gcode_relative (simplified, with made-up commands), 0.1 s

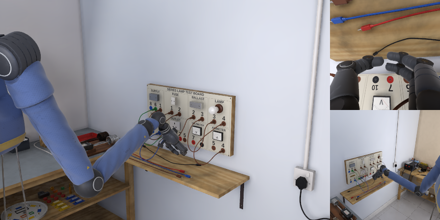R 864 -577 905, 47 -32 -82, 59 81 2, 4, tips 0 -14 158, 15 13 159, -15 12 159. Base. Camera -832 -1059 1577, 92 31 -24, 32 -95 -1

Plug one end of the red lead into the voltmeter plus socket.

G91 G1 X-11.7 Y5.3 Z2.8 A0.4 B-0.4 C-3.7 S14.0
